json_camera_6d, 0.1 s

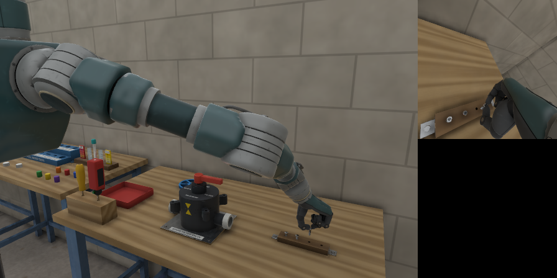R 310 276 863, 0 97 24, 96 -6 26, 0, tips 18 34 106, 19 55 108, 6 44 66, -10 42 59, -22 41 54. Base. Camera 538, -1 -97 -24
{"arm": {"position": [0.310, 0.276, 0.863], "rotation": [-0.263, -0.231, 0.937, 0.965, -0.061, 0.256], "gripper": 0.000, "thumb": [0.018, 0.034, 0.106], "index": [0.019, 0.055, 0.108], "middle": [0.006, 0.044, 0.066], "ring": [-0.010, 0.042, 0.059], "little": [-0.022, 0.041, 0.054]}, "base": [0.000, 0.000, 0.000]}

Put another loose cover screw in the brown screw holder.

{"arm": {"position": [0.310, 0.287, 0.865], "rotation": [-0.262, -0.230, 0.937, 0.965, -0.066, 0.254], "gripper": 0.000, "thumb": [0.018, 0.036, 0.105], "index": [0.020, 0.052, 0.106], "middle": [0.006, 0.044, 0.066], "ring": [-0.010, 0.041, 0.059], "little": [-0.021, 0.041, 0.053]}, "base": [0.000, 0.000, 0.000]}
